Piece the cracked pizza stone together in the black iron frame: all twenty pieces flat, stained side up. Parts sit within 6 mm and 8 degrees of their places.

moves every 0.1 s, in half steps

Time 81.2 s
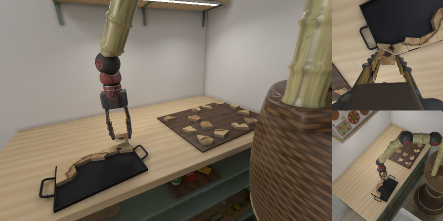C521 R451578392500600501403501475051e509426361

R430496410499468502500
R433496413499468502500
R441496421498468500500
R447498430500468500500
R456500443500468502500
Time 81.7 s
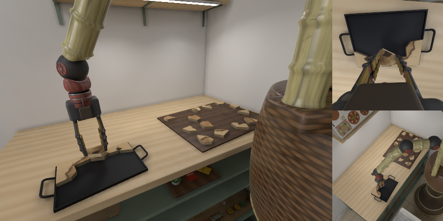C521 R433578370501600501416501446051e501431347

R464504451499470502500
R475510463499478502500
R482514475500486502500
R492514485500492500500
R499508494
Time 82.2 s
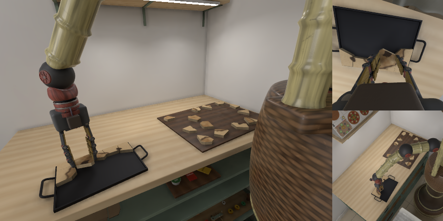C521 R425582361500600501427501431051e497436342

hold
hold
hold
hold
R501500498
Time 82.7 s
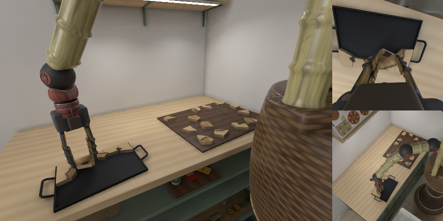C521 R425583361500600500427500432051e497437342

R500504498500502502500
R502506500
R502506500
R498506499
R494504499
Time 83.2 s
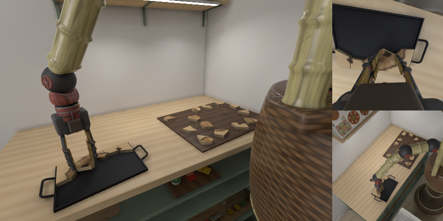C521 R425585361499600500426500432051e496439343

R496502499
R500500498
R503498497
hold
Re485510506
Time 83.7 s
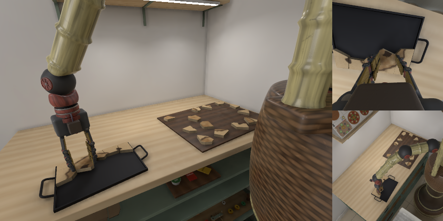C521 R424586361499600501426500432051e496440343

hold
hold
R502498500500500500510
R504496499500500500506
hold
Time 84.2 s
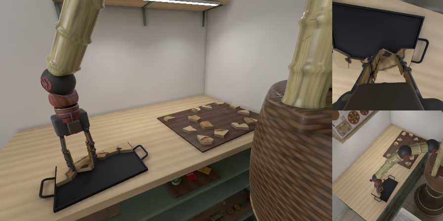C521 R424586361499600500427500432051e495440343

hold
R501496498
hold
hold
hold
R503494497
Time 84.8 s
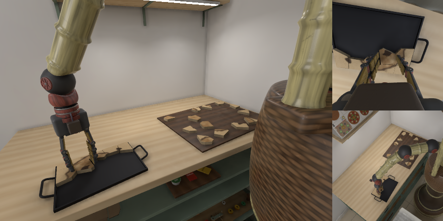C521 R424586361499600500426500432057e495440343

R503484497
R506474501
R528466508500506500500
R559464517500514500527
R588472527500522500500
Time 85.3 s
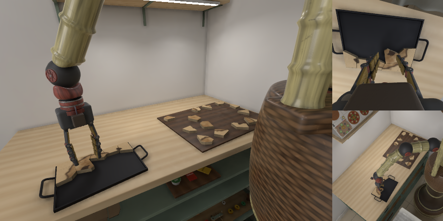C521 R430580363499600500423500436057e499432344

R608482532500530500500
R619492534500536498500
R619496534500538498500
R617498534500536498500
R617498536501536498500
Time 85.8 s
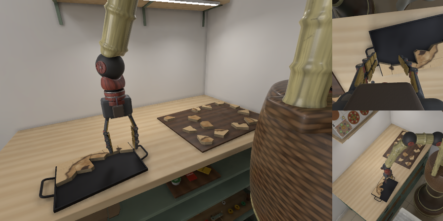C521 R461578373499600500407499464077e511418352

R619496536501536498500
R619496534500536498500
R619496536500536498500
R619498536501536498500
R619498534501536498500
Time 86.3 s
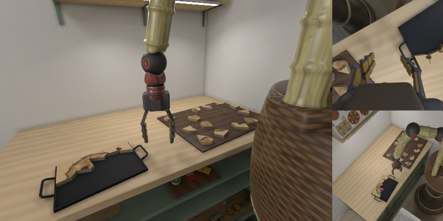C521 R493578383499600500400499497084e525411363

R617496534501536498500
R614496533500536498500
R608498532500536498500
R597498529501536498500
R584498526501536498500
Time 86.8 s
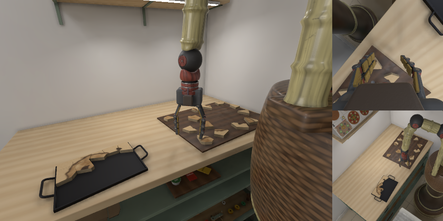C521 R520578392499600500404499528084e540407375

R572500520501536498500
R562504518501534498500
R546506514500526498500
R533510511500518500500
R520512506
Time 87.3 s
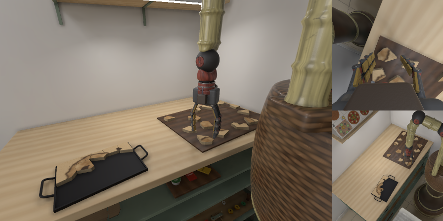C521 R538580397500600500417500556084e548408382

R508510500
hold
hold
R502496500
hold
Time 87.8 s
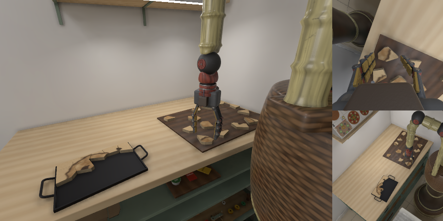C521 R538582397500600501417500556084e548410383

hold
hold
R500506498
R498514499
R500518498
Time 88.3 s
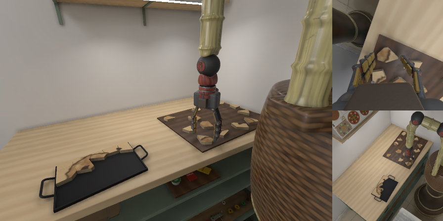C521 R538584397500600501417500556084e548412384

R502518500500500500482
R501512498
R501502498
Re482502521
Re483502523
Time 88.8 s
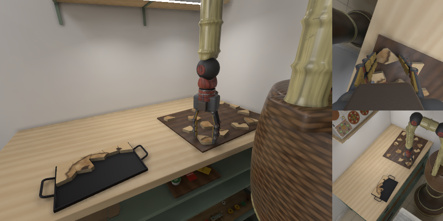C521 R538587397500600500417500556073e546414386

hold
hold
hold
R501486498500500500504
R497472497500502500500
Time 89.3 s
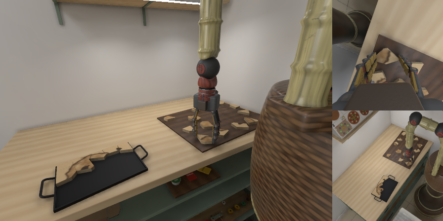C521 R538586397500600500417500556072e545413386

R477460491500508500500
R451458483500516500500
R416468474500526500500
R392482468500534500500
R379492467498540500500
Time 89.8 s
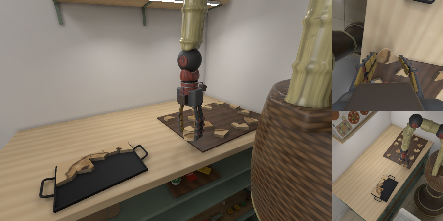C521 R521578393500600501430500571073e537407375

R377496467499542502500
R379496465499542502500
R381496464499540502500
R381496464500540502500
R381496464500542502500
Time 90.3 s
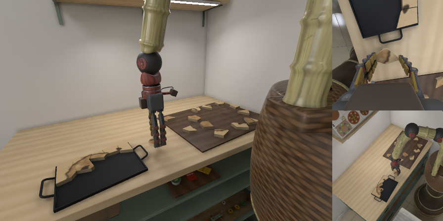C521 R484578383501600501466499594073e521412362

R385496465499542502500
R390496468499542504500
R401498472499542504500
R412498473500542502500
R427502476500540502500
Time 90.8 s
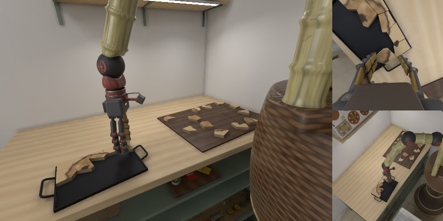C521 R456578375501600501505499600073e510419354

R438504482500538502500
R458510485499530502500
R471514490499520502500
R486514495500510502500
R495510497
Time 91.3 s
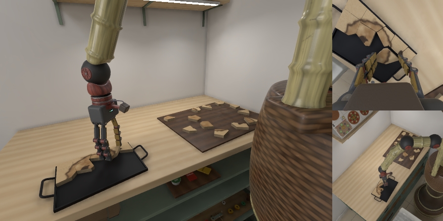C521 R447583373500600501525499597073e504426351

hold
hold
hold
R501502498
R501506498
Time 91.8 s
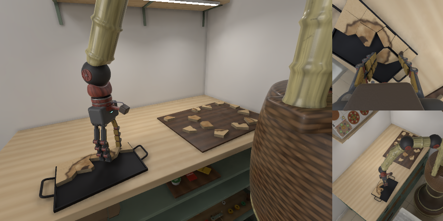C521 R447583373499600501525499597073e504427351

R501508498
R502506500
R499504502
R495502505
R497502505
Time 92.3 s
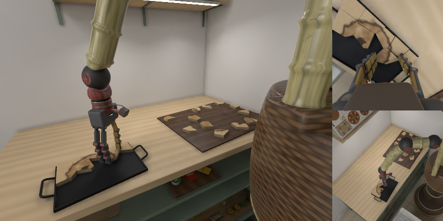C521 R446586374500600501525499597073e503430352

R500502500
hold
hold
R503498497500498500510
R504498499500500500505
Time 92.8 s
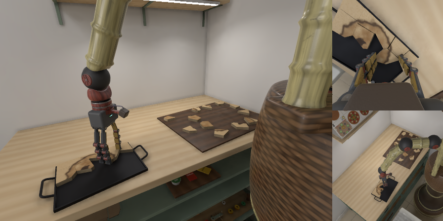C521 R446587374500600501525499597073e503431352

hold
hold
R501494498
R501482498
R506470501
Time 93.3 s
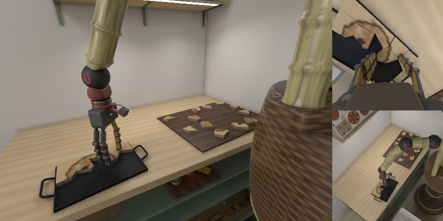C521 R446585374500600501525499597078e503430352

R525462519500502500500
R547462542500506500500
R571470566500510500497
R589482582500516500500
R597492588500518498500
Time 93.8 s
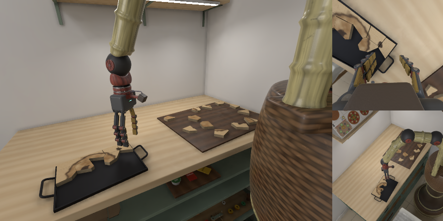C521 R463578390499600500534500594077e512421361

R597496588500518498500
R596496586502518500500
R596496586502518500500
R596496586501518498500
R597496588501518498500
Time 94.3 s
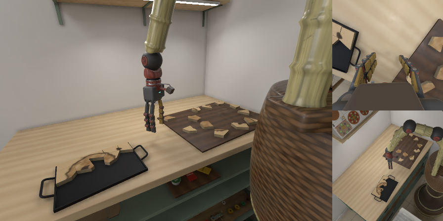C521 R488578414499600500550500587075e526417378

R597498588501518498500
R597498588502518500500
R597496588502518500500
R599496588501518498500
R597496588501518498500
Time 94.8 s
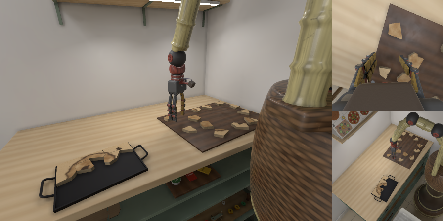C521 R515578439499600500564501577075e543418393

R597498588501518498500
R595498591502518500500
R597496590502518500500
R597496590501518498500
R597496588501518498500
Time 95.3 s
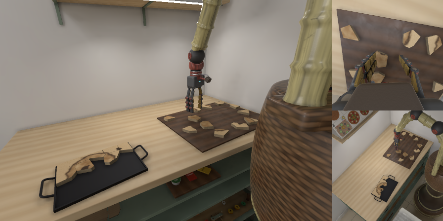C521 R538578461499600500575501567075e561422406

R595496589502518500500
R595496591502518500500
R597496588501518498500
R596496586501518498500
R592496585502518500500
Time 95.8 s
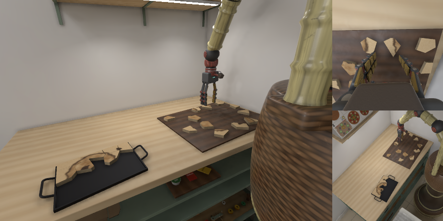C521 R567578488500600499586501551075e577430417

R587498580502518500500
R578496572504518499500
R570496562503518497500
R559498552501518498500
R549502544502516500500
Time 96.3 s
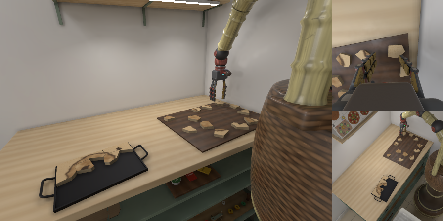C521 R584578505500600500593500537075e589441424

R539506534502512500500
R528510524502508500500
R517510512
R507508503
R501502498
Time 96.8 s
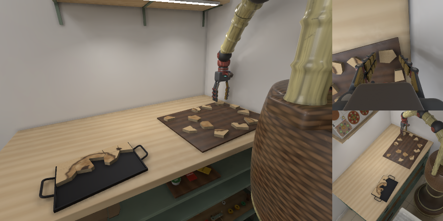C521 R591582511500600500595500531075e593448426

hold
hold
hold
R503506497
R503514497
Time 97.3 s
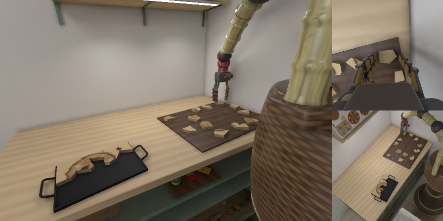C521 R591583511500600501595500531075e593448426

R503520495
R503516497500500500483
R503508497
R501502498
hold
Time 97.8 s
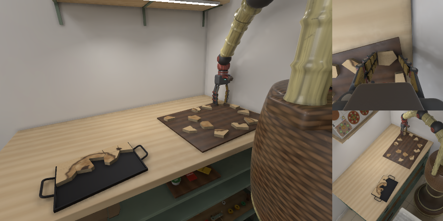C521 R591587511500600500595500531070e593452427

hold
hold
hold
R503484497
R501472494
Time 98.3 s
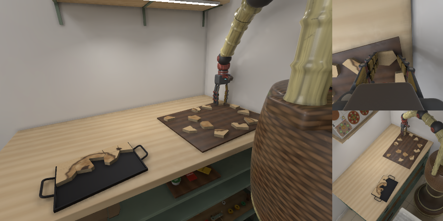C521 R591586511500600500595500531063e593451427

R485458481
R464454461
R440464436500502500500
R423480417500506500500
R415492409498506500500
